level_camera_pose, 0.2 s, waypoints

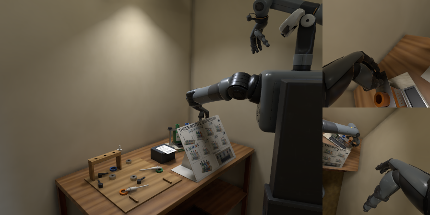R 540 -38 1250, 36 92 -18, -11 23 97, 96, tips 17 -13 122, 29 106 123, 6 107 125, -18 107 121. L 311 484 1599, -1 100 0, -86 -1 -51, 22, tips 17 -26 124, 25 -65 124, 6 -65 125, -13 -42 57. Base. Camera 653, 0 23 97, 100 1 0
R635490562536592482489523597096t500500500i500500500m500500500r500500500 L578621650499600500414499449022t500500500i500500500m500500500r500500500 B500500500

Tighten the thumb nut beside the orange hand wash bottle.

R635491563 L578622650499600500418499442025i500499500m500499500r500501500
